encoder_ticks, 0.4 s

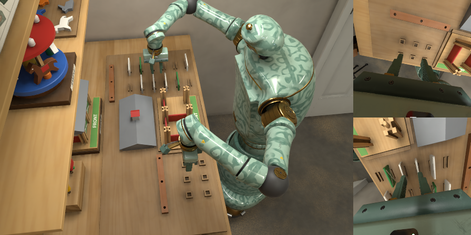R joints 119 41 -99 98 -112 109 -69, 517 -199 152, 1 1 -100, 100 0 1, 30. L joints 136 66 -107 111 151 -123 86, 442 338 205, 1 0 -100, -1 -100 0, 46. Torso joints 259. Base. Camera 540 874 1193, -7 -60 -80, -99 11 0
3398,2515,920,3168,776,3292,1268,30,3598,2800,828,3311,3761,651,3032,46,259,0,0,2048

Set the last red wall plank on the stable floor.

3394,2634,870,3142,755,3271,1130,30,3598,2799,827,3312,3761,651,3032,46,259,0,0,2048
